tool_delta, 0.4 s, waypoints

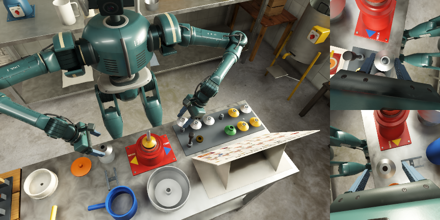R -273 805 429, 47 87 17, 34 0 -94, 92. L 89 826 565, -47 87 -17, -34 -1 94, 54. Base. Camera 926, 0 80 60, 100 -1 0

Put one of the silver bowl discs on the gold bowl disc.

R500500500 L626470449500500500491 B500500500
